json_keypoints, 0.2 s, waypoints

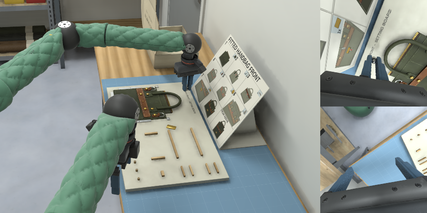R 638 74 247, 0 0 -100, 0 100 0, 110. L 727 824 65, 0 0 -100, -85 -53 0, 11. Base. Camera 865 -775 1101, -13 80 -58, 98 18 4
{"right": {"points": [637.9, 74.4, 367.4, 637.6, 9.2, 247.5, 637.6, 139.2, 247.3]}, "left": {"points": [726.2, 823.7, 185.2, 713.2, 815.4, 65.2, 739.8, 832.0, 65.3]}, "base": [0.0, 0.0, 0.000]}

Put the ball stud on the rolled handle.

{"right": {"points": [637.4, 74.7, 367.6, 637.1, 9.3, 247.8, 637.1, 139.3, 247.4]}, "left": {"points": [689.7, 803.1, 195.2, 681.4, 797.7, 75.1, 698.3, 808.4, 75.2]}, "base": [0.1, 0.0, 0.000]}
